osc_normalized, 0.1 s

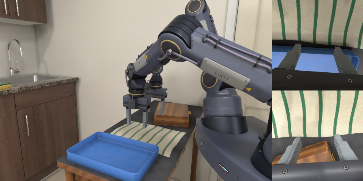R 267 -420 99, -1 0 -100, 81 -58 -1, 64. L 382 -263 98, 0 0 -100, -81 58 0, 64. Base. Camera 481 501 411, -12 -97 -21, -99 12 1

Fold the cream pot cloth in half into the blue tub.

[0.001, 0.002, -0.009, 0.001, -0.006, 0.001, -0.16, 0.002, -0.001, -0.009, 0.000, 0.000, 0.000, -0.17, 0.000, 0.000, 0.000]
